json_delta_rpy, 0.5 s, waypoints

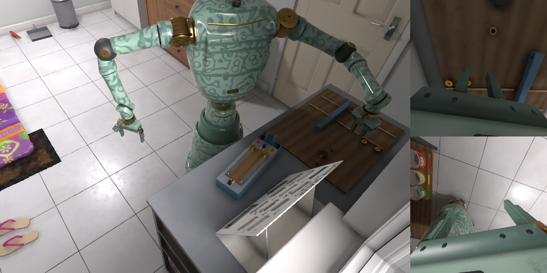R 102 -523 682, 0 0 -100, -56 -83 0, 110. L 502 479 891, 0 0 -100, -97 -26 0, 35. Base. Camera 1175 -427 1798, -65 19 -73, 24 97 3

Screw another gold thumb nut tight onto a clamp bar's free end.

{"right": {"position": {"x": -0.3, "y": 0.7, "z": 0.1}}, "left": {"position": {"x": 0.1, "y": 82.5, "z": -32.0}, "rotation": {"roll": 0.2, "pitch": -0.1, "yaw": 12.3}}, "base": {"forward": -0.2, "left": 0.1, "turn_left": 0.1}}
